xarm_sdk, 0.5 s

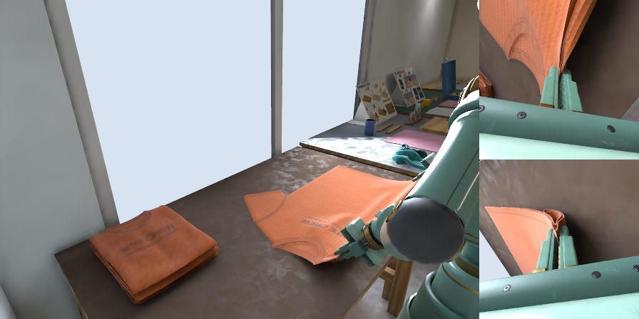R 276 -307 49, 62 0 -78, -78 -1 -62, 5. L 279 303 49, 62 0 -79, -79 0 -62, 5. Base. Camera -24 945 632, 68 -62 -39, -69 -73 -5
right.set_servo_cartesian([276.2, -307.3, 48.6, -141.7, -0.6, -89.6])
right.set_gripper_position(35)
left.set_servo_cartesian([278.6, 302.7, 49.4, -142.0, -0.1, -89.7])
left.set_gripper_position(39)
base.move(0.0, 0.0, 0.0)

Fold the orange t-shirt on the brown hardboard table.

right.set_servo_cartesian([247.2, -308.3, 28.4, -141.7, -0.6, -89.6])
right.set_gripper_position(0)
left.set_servo_cartesian([249.6, 302.8, 29.2, -142.0, 0.0, -89.6])
left.set_gripper_position(0)
